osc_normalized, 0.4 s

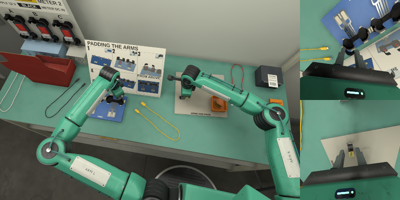R 605 183 60, -1 0 -100, 99 11 -1, 34. L 515 539 92, -1 0 -100, 69 73 0, 28. Base. Camera 145 271 996, 38 9 -92, 20 -98 -1

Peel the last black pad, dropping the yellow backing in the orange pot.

[0.002, -0.011, -0.001, 0.000, 0.000, 0.000, 0.39, -0.001, -0.015, -0.001, 0.000, 0.000, 0.000, 0.51, 0.000, 0.000, 0.000]
